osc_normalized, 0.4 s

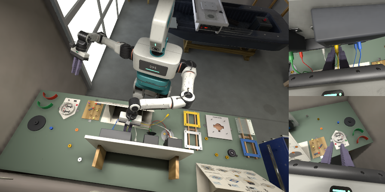R 323 -525 306, 63 -16 -76, -28 -96 -3, 25. L 588 -34 195, 38 -8 -92, 17 -97 16, 13. Base. Camera 837 113 1112, -52 -11 -85, -31 95 6

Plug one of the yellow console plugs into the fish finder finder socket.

[0.000, 0.000, 0.000, 0.000, 0.000, 0.000, 0.60, 0.021, 0.007, -0.002, 0.003, -0.016, 0.010, 1.00, 0.000, 0.000, 0.000]
